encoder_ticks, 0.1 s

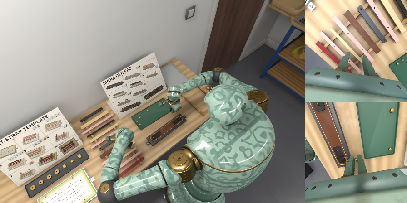R joints 74 21 -87 101 -146 108 136, 423 -48 77, 1 0 -100, 100 -3 1, 11. L joints 74 73 -87 123 92 -94 116, 399 352 98, 14 11 -98, 57 -82 -1, 38. Torso joints 352. Base. Camera -77 474 1277, 44 -32 -84, -62 -78 -3
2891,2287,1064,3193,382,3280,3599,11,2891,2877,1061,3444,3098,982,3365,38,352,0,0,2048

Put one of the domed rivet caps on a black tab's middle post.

2874,2276,1047,3263,358,3299,3665,6,2891,2877,1062,3444,3099,982,3366,38,352,0,0,2048
